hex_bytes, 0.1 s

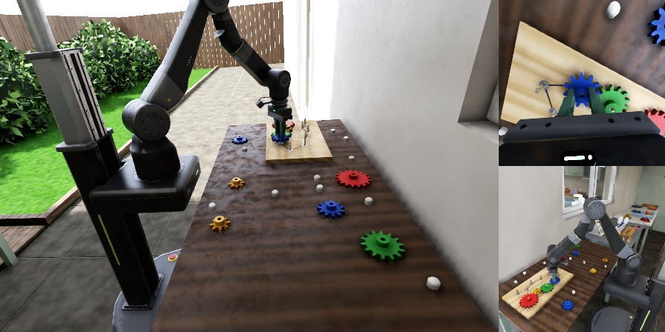R 96 427 1096, 0 100 0, -48 0 88, 26. Base. Camera 490, -4 46 89, 100 8 0

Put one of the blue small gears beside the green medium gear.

7FF7FE832800800800FFF800800800
